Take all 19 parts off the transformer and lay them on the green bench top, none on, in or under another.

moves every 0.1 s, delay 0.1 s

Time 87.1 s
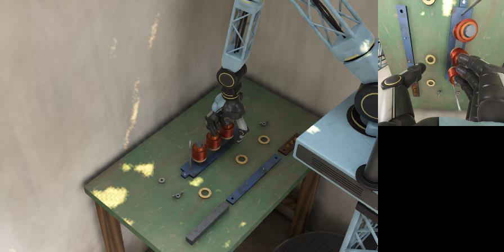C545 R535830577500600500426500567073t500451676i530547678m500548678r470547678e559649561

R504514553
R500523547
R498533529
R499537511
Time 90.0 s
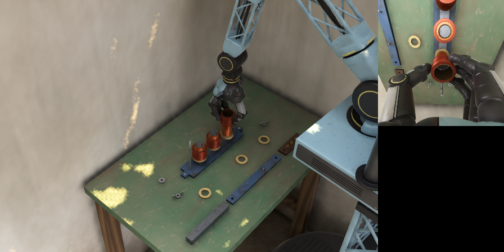C545 R537830599500600501426499567051t500467676i530526677m500541679r470527677e567651576

R492484519
R483516531499500500500
R476535538
R474537537
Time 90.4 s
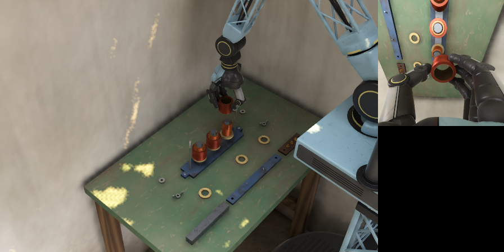C545 R534822606500600500426500567051t500467676i530526677m500541679r470527677e571648577

R475535532
R475538530
R476543527
R480546522
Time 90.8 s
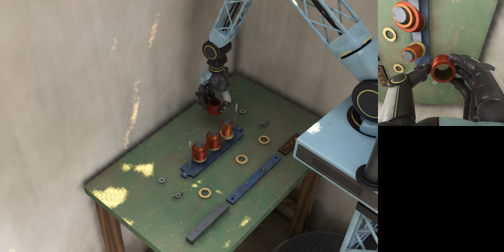C545 R523837620500600499426501567051t500467676i530526677m500541679r470527677e563665588

R487544513
R493539507
R497528502
R499516501
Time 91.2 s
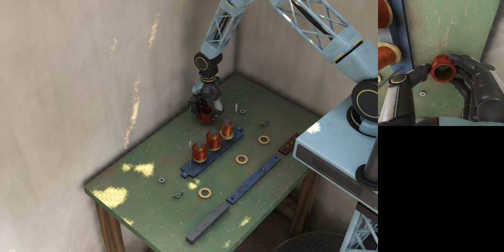C545 R517857627501600499426501567051t500467676i530526677m500541679r470527677e555685596

R500505500
hold
hold
hold
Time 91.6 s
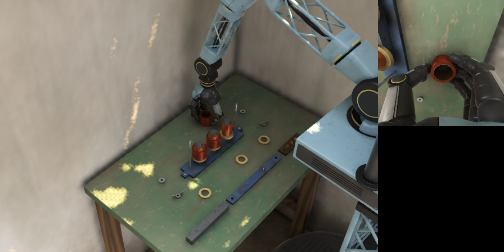C545 R517860627500600500426500567051t500467676i530526677m500541679r470527677e555686596

R501501500t500512497i500498499m500485497r500497499
R501500500t500504499i500499500m500495499r500499500
Rt500499500i500501500m500501500r500501500
R500499500
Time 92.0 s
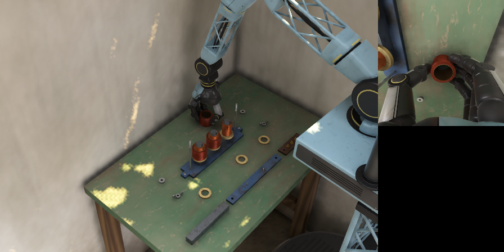C545 R517860627499600500426499567053t500466676i530526677m500542678r470527677e555686596

R500497500i500501500m500501500r500501500
R500492500t500499500i500502500r500501500
R500479499t500497500i500504500m500503500r500503500
R498465497t500492500i500510501m500506500r500511501
R494457487t500489500i500514501m500510500r500514501
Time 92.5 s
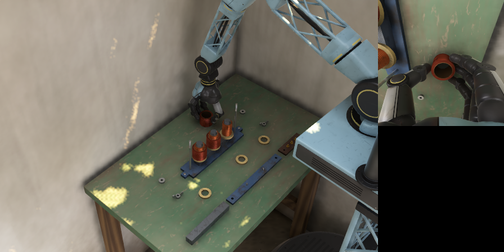C545 R517856627500600500426500567056t500464676i530528677m500544679r470529677e556682595

R491457475t500488500i500516501m500510500r500515501e506463477
R491463463r500510501
R496471455i500507500m500502499r500506500
R502479450m500499500
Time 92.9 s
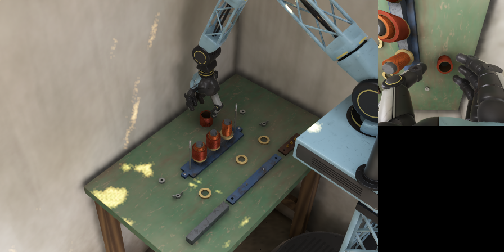C545 R514838615499600500426499567079t500452676i530545678m500555679r470545678e558665583

R508483448m500498500
R514487448m500497500r500501500
R519493450m500497500
R518508460m500497500
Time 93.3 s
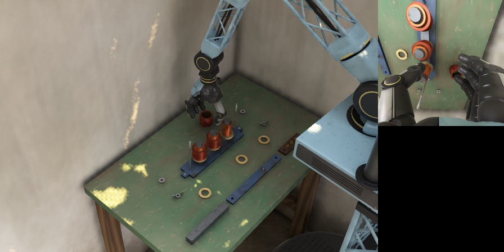C545 R518831594499600500426499567078t500451676i530547678m500552678r470547678e557655570

R515523471m500497500
R509534485m500497500
R504537495m500497500
R500529500
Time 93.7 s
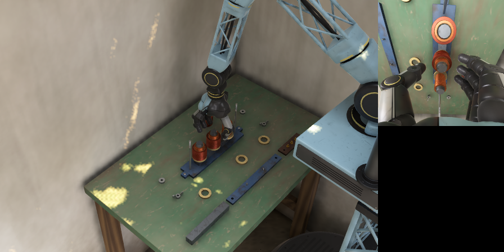C545 R523841584500600500426500567075t500451676i530547678m500549678r470547678e550663569

R500518500
R500507500
hold
hold
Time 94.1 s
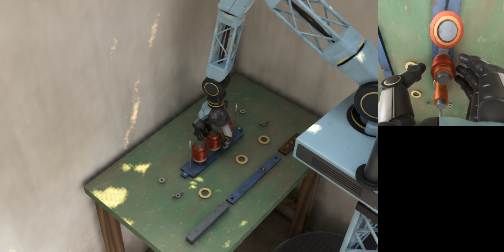C545 R523848584500600500426500567074t500451676i530547678m500548678r470547678e548667571

Rt500502500i500498500m500498500r500498500
Rt500505500i500495500m500495500r500495500
Rt500509500i500491500m500491500r500491500
Rt500511500i500489500m500489500r500489500
Rt500512500i500488500m500488500r500488500
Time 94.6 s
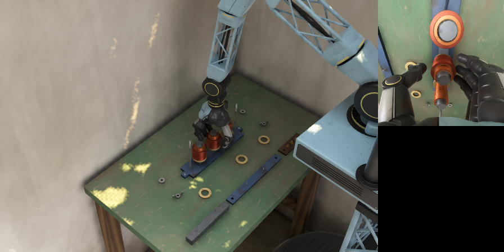C545 R523848584500600500426500567066t500454676i530543678m500544678r470543678e548667571

Rt500512500i500488500m500501500r500488500
Rt500505500i500498500m500499499r500498500
Rt500505498i500500499m500494498r500500499
Rt500509497i500499499m500488498r500499499
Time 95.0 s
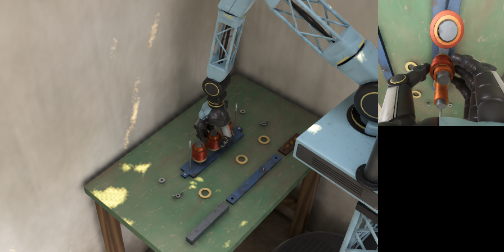C545 R523848584500600500426500567054t500464676i530531678m500541679r470531678e548667571

Rt500515495i500495498m500486497r500495498
hold
R500497500t500516496i500494499m500484497r500494499
R499492500m500482497
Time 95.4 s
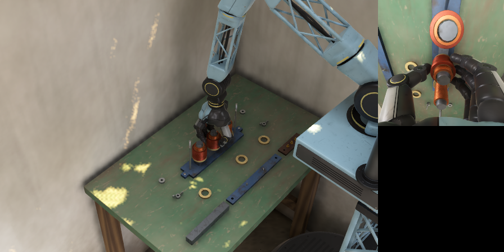C545 R523848584500600500426500567051t500467675i530528676m500541678r470528676e548667571

R500479500m500480497r500495499
R500465500t500515496i500497500
R500451500
R500445499
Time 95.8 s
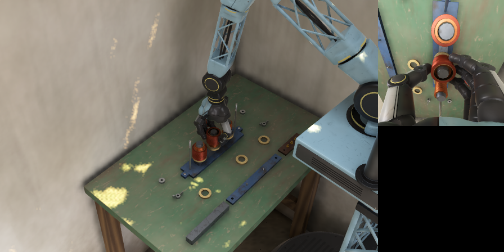C545 R523841584499600500426500567051t500467675i530526676m500541679r470527676e552660569

R497446499
R492456500
R479485505
R466515511
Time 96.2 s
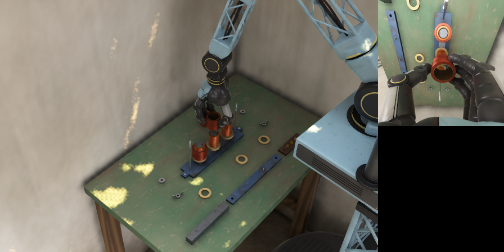C545 R522820583499600500426499567051t500467675i530526677m500541679r470527676e563645562

R459534517
R460537520
R464536521
R467538521
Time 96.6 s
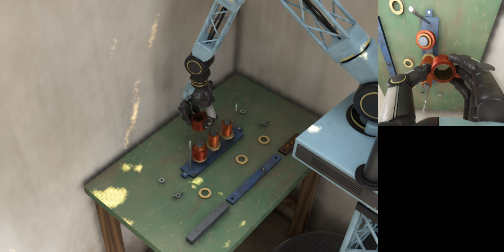C545 R507830589500600500426501567051t500467675i530526677m500541679r470527676e553657566

R470543521
R476546518
R485545512
R492540506
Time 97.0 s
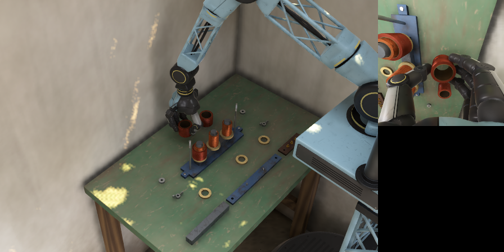C545 R494849598501600499426501567051t500467675i530526677m500541679r470527676e541681574

R497528502
R500515501
R500505501
R501501500
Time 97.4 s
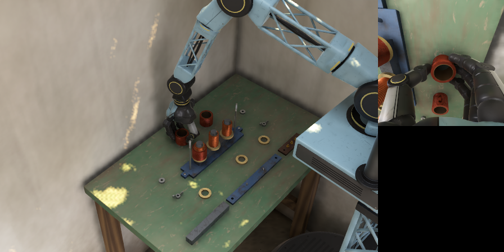C545 R492860599500600500426500567051t500467675i530526677m500541679r470527676e538687575

hold
hold
Rt500511497i500498499m500485497r500497499
Rt500504500i500499500m500495500r500499500
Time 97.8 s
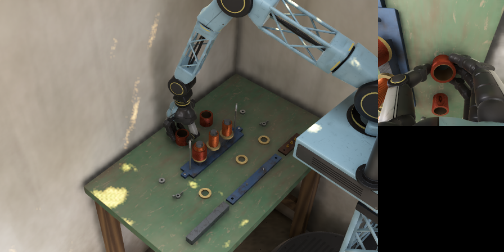C545 R492860599499600500426499567051t500467675i530526677m500541679r470527676e538687575

Rt500499500i500501500m500501500r500501500
R500499500
R500497500t500500499i500502500m500501500r500501500
R500492500t500500499m500501500r500502500
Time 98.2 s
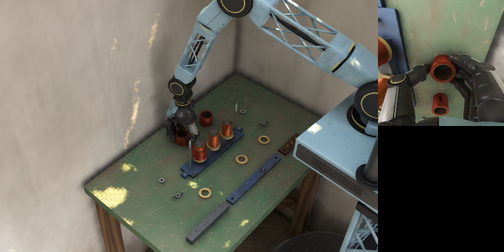C545 R492860599499600500426500567055t500465676i530527677m500543679r470527676e538687575

R501479500t500498500i500503500m500503500r500503500
R502466498t500493500i500509501m500506500r500510501
R508458492t500488500i500515501m500508499r500514501
R515457484t500487500i500517501m500509499r500516501
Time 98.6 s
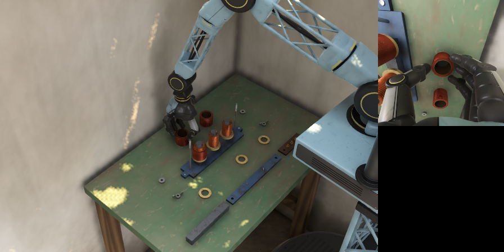C545 R493852599499600500426499567059t500462675i530530677m500545679r470531677e541681574

R523462475t500491500m500506499
R528470468m500502499
R530480461m500499500
R527489457m500498500
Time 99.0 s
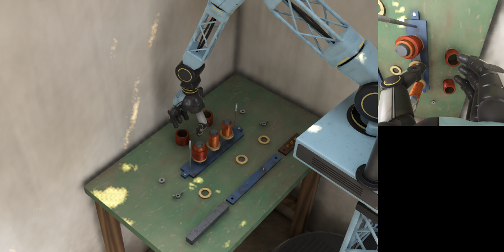C545 R501837590499600500426499567079t500451675i530546678m500553678r470546678e548664566

R520502454m500497500
R511514457m500497500
R504527471m500497500
R500533488500500499500m500497500
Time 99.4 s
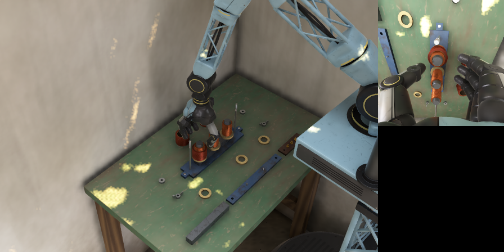C545 R509838570499600500426499567076t500450675i530547678m500550678r470547678e545661555

R500528498
R500517500
R500507500
hold
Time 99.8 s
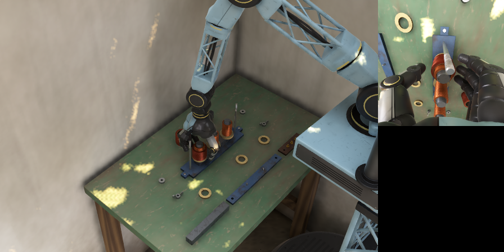C545 R509848568500600500426500567074t500450675i530547678m500548678r470547678e540668556

hold
hold
Rt500502500i500498500m500498500r500498500
Rt500505500i500495500m500495500r500495500
Rt500509500i500491500m500492500r500491500
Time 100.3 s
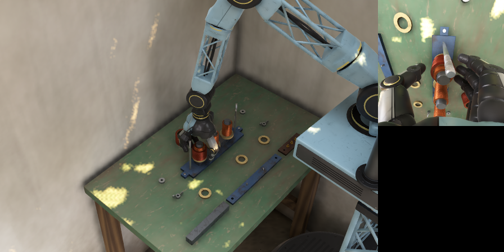C545 R509848569500600500426500567074t500451675i530547678m500548678r470547678e540668556

Rt500511500i500489500m500489500r500489500
Rt500512500i500488500m500488500r500489500
Rt500512500i500488500m500501500r500488500
Rt500511500i500490500r500490500
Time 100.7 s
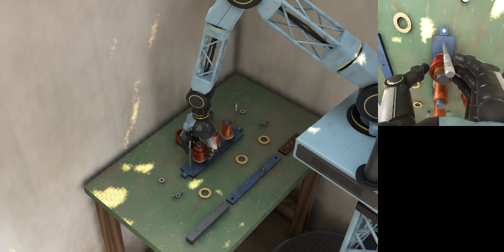C545 R509848569500600500426500567055t500461676i530536678m500539678r470536678e540668556

Rt500504499i500500499m500495499r500500499
Rt500507498i500500499m500487498r500500499
Rt500512496i500497498m500482497r500497498
Ri500496499m500485498r500496499
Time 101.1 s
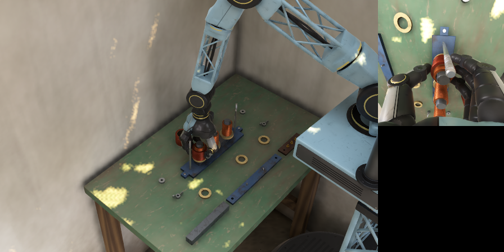C545 R509848569500600500426500567053t500465676i530529677m500541678r470530677e540668556

R501497500t500515496i500494499m500482497r500494499
R501493500t500515496i500495499m500481497r500495499
R500480500r500495499
R499466500t500516495m500481496
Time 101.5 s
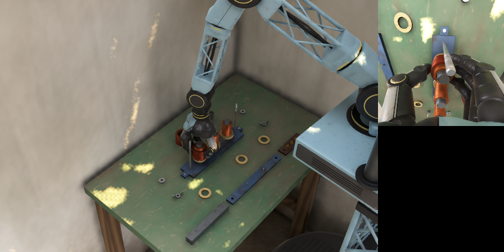C545 R509846569500600500426500567051t500466675i530525676m500541679r470527676e542666555

R499452500
R501447500
R499445501
R496450503
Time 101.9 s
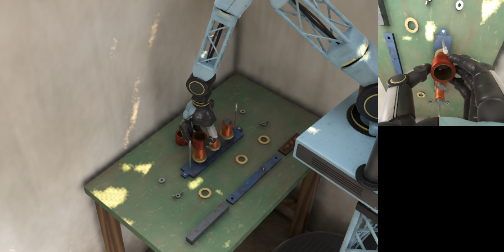C545 R509830569499600500426499567051t500466675i530525676m500541679r470526676e550654552

R480473510
R464500517
R453520518
R452525512
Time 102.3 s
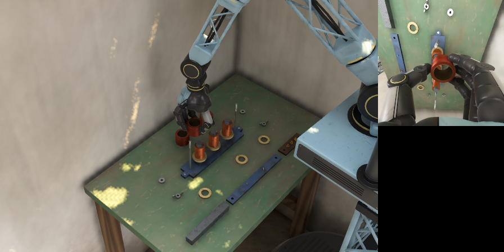C545 R502818572500600500426499567051t500466675i530525676m500541679r470526676e554649551

R455527504
R456530500
R458536497
R462539494
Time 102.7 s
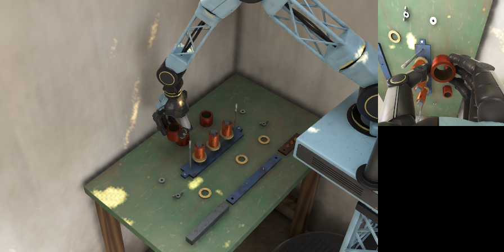C545 R481832575501600500426501567051t500466675i530525676m500541679r470526676e538669553

R469542492
R475544493
R484544494
R492539496
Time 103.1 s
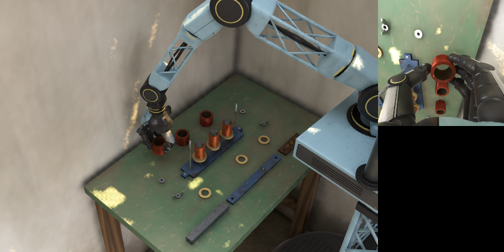C545 R470847573501600500426501567051t500466675i530525676m500541679r470526676e530682552

R498527498
R501515500
R500506500
hold
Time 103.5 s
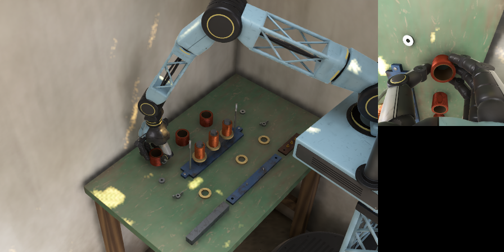C545 R467860572500600500426500567051t500466675i530525676m500541678r470526676e526693552

hold
hold
Rt500508498i500499500m500490499r500498500
R501500500t500501500i500501500m500500501r500500501
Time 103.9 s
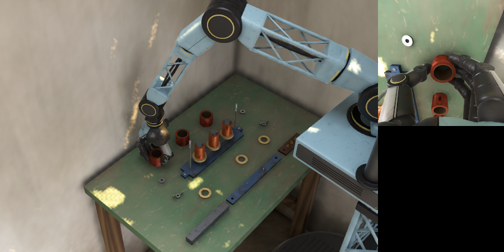C545 R467860572500600501426499567051t500466675i530525676m500540678r470526676e526693552

Rt500499500m500501500r500501500
Ri500501500
R500498500t500499500i500501500m500500499r500501500
R500492500i500502500m500501500r500502500
R500478500t500495500i500506500m500504500r500506500
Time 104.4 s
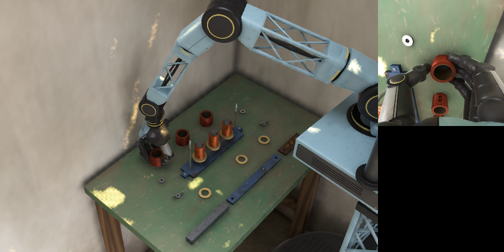C545 R467859572500600500426500567055t500464676i530527676m500543678r470528677e526692552

R503464502t500490500i500514501m500508500r500514501
R513460513t500489500i500515501m500508499r500515501
R526465526t500493500i500512501m500505500
R536474534m500501499
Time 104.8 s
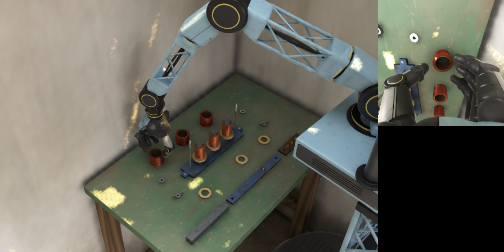C545 R469848573499600501426499567069t500457676i530538677m500549678r470539678e530683552

R541481535m500498500
R545486534m500497500
R547488533m500497500
R549489531m500497500
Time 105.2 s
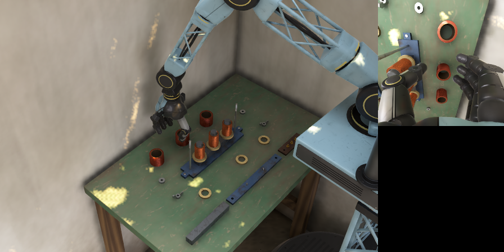C545 R485839587499600501426499567072t500454676i530544678m500549678r470544678e540671562

R550489527m500497500
R551491523m500497500
R553492519
R555492514
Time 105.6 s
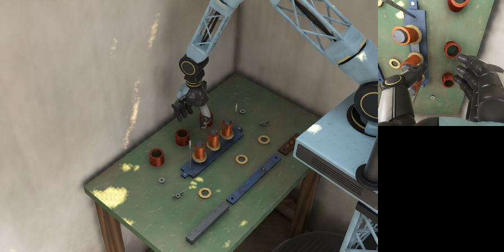C545 R506835599499600500426499567069t500454676i530544678m500546678r470544678e551663571

R556494507
R555498497
R550505489
R532520490
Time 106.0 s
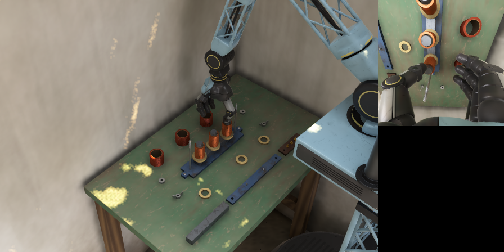C545 R528833602499600500426499567068t500454676i530544678m500545678r470544678e562656577

R513532496
R501531500
R499519500
R500507499
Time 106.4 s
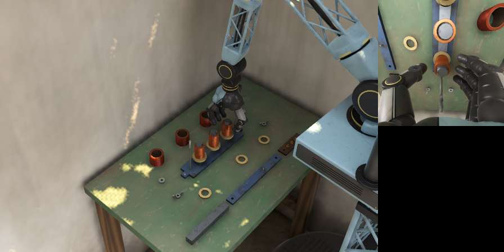C545 R536844599500600500426500567068t500454676i530544678m500545678r470544678e559663582

hold
hold
hold
Rt500502500i500499500m500498500r500499500
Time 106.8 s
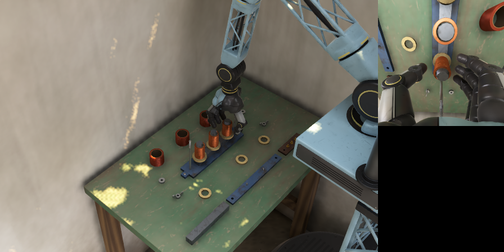C545 R536845599500600500426500567068t500454676i530544678m500545678r470544678e558664582

Rt500505500i500495500m500495500r500495500
Rt500508500i500492500m500492500r500492500
Rt500511500i500489500m500489500r500489500
Rt500512500i500488500m500488500r500488500
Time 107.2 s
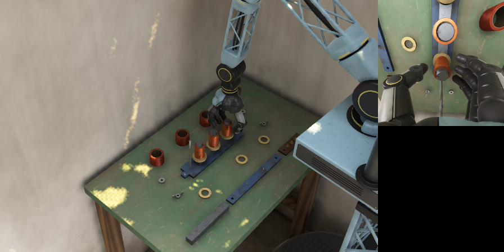C545 R536845599500600500426500567057t500459676i530539678m500539678r470539678e558663582

Rt500512500i500488500m500488500r500488500
Rt500512500i500489500m500488500r500489500
Rt500511500i500490500m500501500r500489500
Rt500502499i500501500m500498499r500501500
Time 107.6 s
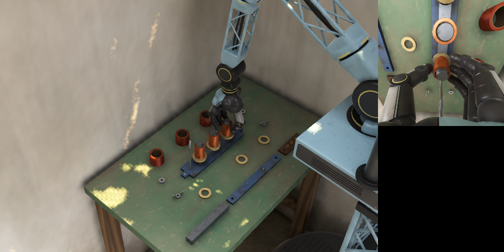C545 R536845599500600500426500567037t500470676i530526678m500530679r470526678e558663582

Rt500506497i500501499m500493498r500501499
Rt500511495i500499498m500487497r500499498
Rm500489497
R500499500t500514496i500494499m500485497r500494499
